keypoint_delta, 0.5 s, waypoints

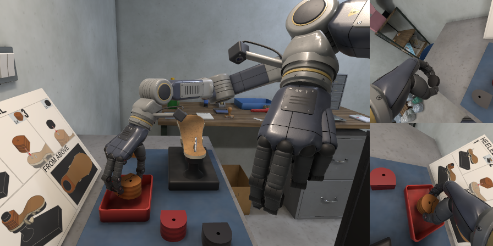R -124 317 499, 0 100 0, -59 0 -81, 50, tips 15 13 124, 24 77 125, 6 78 125, -10 42 56, -22 42 51. L 117 173 262, 0 100 0, 48 0 88, 31, tips 15 -24 124, 24 -69 125, 7 -70 125, -10 -43 56, -22 -42 51. Base. Camera 1252, 1 31 95, 100 -4 0

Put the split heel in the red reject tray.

R499526500493501491509501512t500502500i500499500m500499500r500501499l501499501 L500500500493500487507500514t501491498i499505499m500504499r500500500l500500500 B500500500
